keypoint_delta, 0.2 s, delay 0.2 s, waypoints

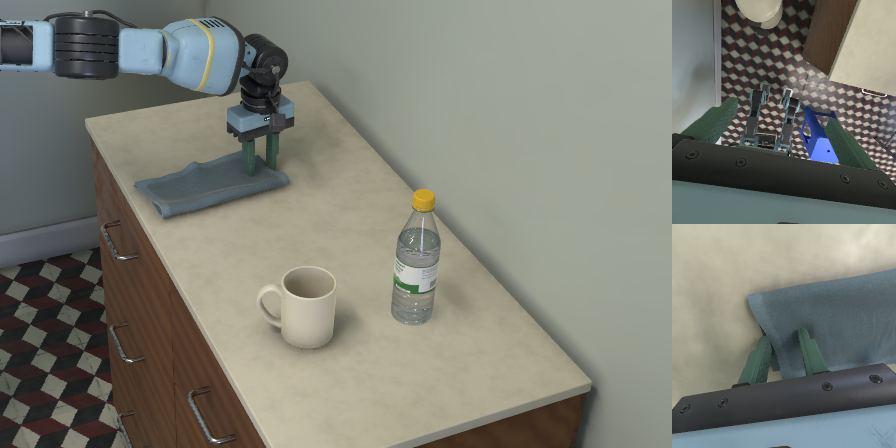R -84 1048 1710, 0 100 1, -81 1 -59, 35. L -503 792 2010, 0 100 0, 43 0 -90, 110. Camera 1068, 3 56 82, 100 -5 0

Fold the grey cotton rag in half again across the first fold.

R497505496485500491514500511
